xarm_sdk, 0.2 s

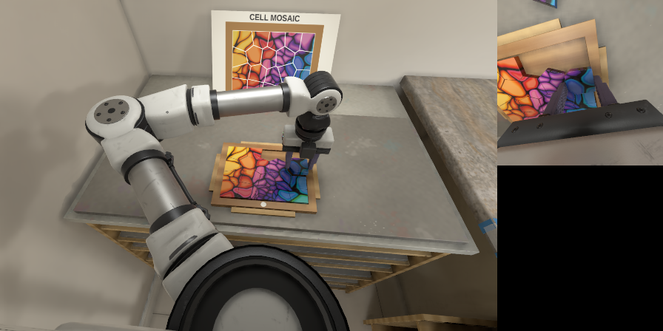R 623 -97 65, 0 0 -100, 1 -100 0, 50. Base. Head 5 53. Camera 244 7 548, 60 5 -80, 9 -100 0
arm.set_servo_cartesian([623.5, -96.9, 64.6, -180.0, -0.2, 0.4])
arm.set_gripper_position(390)
base.move(0.0, 0.0, 0.0)
head.move(5.2, 53.1)

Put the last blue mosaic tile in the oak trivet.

arm.set_servo_cartesian([623.4, -96.4, 63.1, -180.0, -0.2, 0.4])
arm.set_gripper_position(352)
base.move(-0.1, -0.1, 0.0)
head.move(5.1, 53.0)
